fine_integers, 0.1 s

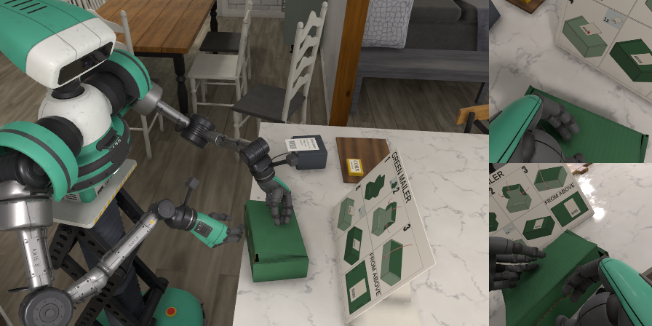R 413 2 119, 32 78 -54, 83 -50 -23, 25, tips 15 27 125, 24 69 126, 6 67 125, -10 41 66, -22 39 60. L 540 46 119, 17 -59 -79, -39 -77 50, 24, tips 15 -27 124, 23 -66 125, 6 -66 126, -10 -40 66, -21 -39 60. Base. Camera 629 -768 961, -18 77 -62, 97 23 0
41267,194,11911,-20764,-10023,-9407,2545,1482,2745,12457,2430,6924,12561,645,6656,12547,-994,4058,6609,-2157,3862,5995,53996,4577,11891,24777,-4359,3795,2445,1458,-2676,12428,2326,-6642,12536,567,-6599,12606,-992,-4021,6601,-2102,-3900,5968,0,0,0

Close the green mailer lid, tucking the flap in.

40177,-198,12282,-20748,-10025,-9397,2428,1477,2672,12414,2432,6659,12564,636,6672,12576,-995,4061,6589,-2116,3914,5955,53886,4494,11459,24772,-4319,3751,2635,1456,-2672,12427,2328,-6644,12534,516,-6920,12752,-999,-4027,6567,-2078,-3903,6028,9,3,3
